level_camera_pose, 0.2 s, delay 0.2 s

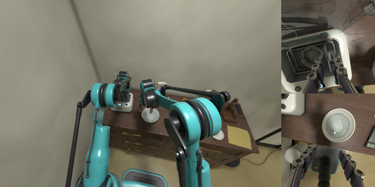R 37 747 482, 0 100 0, 98 0 -19, 60. L -126 846 678, 0 100 0, 100 0 -9, 16. Camera 968, 0 76 65, 100 0 0
R509687371500600500598500481060 L468712420500600500600500491016

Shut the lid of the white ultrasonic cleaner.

L468704420500600501600500499024
